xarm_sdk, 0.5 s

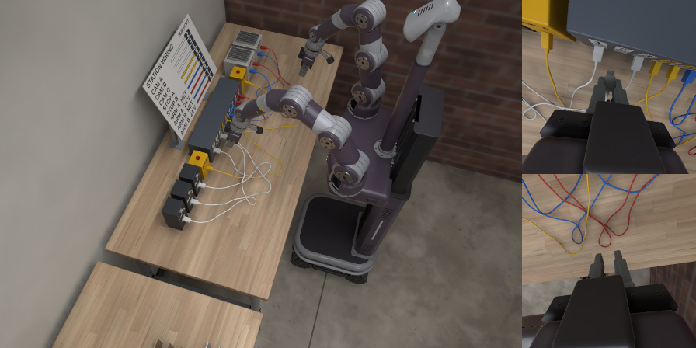R 349 -314 182, 21 0 -98, 0 -100 0, 22. L 558 83 90, 30 2 -95, 4 -100 -1, 17. Base. Camera 132 1064 1551, 15 -50 -85, -96 -29 0
right.set_servo_cartesian([349.3, -313.5, 181.7, 179.8, -12.1, 0.1])
right.set_gripper_position(196)
left.set_servo_cartesian([558.3, 83.3, 89.6, -179.4, -17.7, 2.3])
left.set_gripper_position(151)
base.move(0.0, 0.0, 0.0)

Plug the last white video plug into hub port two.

right.set_servo_cartesian([349.4, -313.3, 181.7, 179.8, -12.0, 0.1])
left.set_servo_cartesian([579.6, 72.6, 60.4, -180.0, -18.0, -0.5])
left.set_gripper_position(0)
base.move(0.2, 0.1, 0.0)
